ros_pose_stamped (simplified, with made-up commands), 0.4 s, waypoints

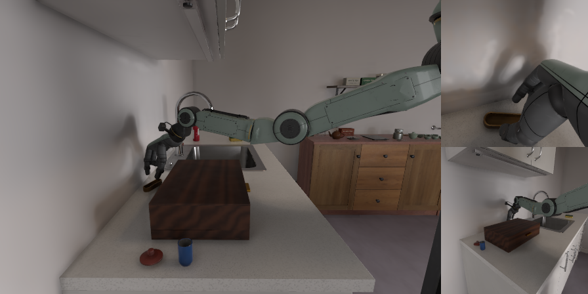R 910 -232 60, 20 23 -95, 76 -65 0, 28, tips 20 23 149, 20 89 150, 8 52 90, -13 48 80. Base. Camera 628 582 354, 3 -97 -23, -100 -3 0
pose: {position: {x: 0.9098, y: -0.2317, z: 0.0596}, orientation: {x: -0.897, y: -0.412, z: -0.144, w: 0.065}}
gripper: {position: 0.0283}
thumb: {thumb_x: 0.0197, thumb_y: 0.0229, thumb_z: 0.1489}
index: {index_x: 0.0197, index_y: 0.0887, index_z: 0.1503}
middle: {middle_x: 0.0079, middle_y: 0.0521, middle_z: 0.0899}
ring: {ring_x: -0.0135, ring_y: 0.0483, ring_z: 0.0798}
base: {forward: 0.0000, left: 0.0000, turn_left: 0.000}

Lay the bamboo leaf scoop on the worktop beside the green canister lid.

pose: {position: {x: 0.9103, y: -0.2318, z: 0.0550}, orientation: {x: -0.900, y: -0.406, z: -0.144, w: 0.064}}
gripper: {position: 0.0254}
thumb: {thumb_x: 0.0198, thumb_y: 0.0258, thumb_z: 0.1487}
index: {index_x: 0.0197, index_y: 0.0869, index_z: 0.1503}
middle: {middle_x: 0.0080, middle_y: 0.0531, middle_z: 0.0899}
ring: {ring_x: -0.0127, ring_y: 0.0483, ring_z: 0.0799}
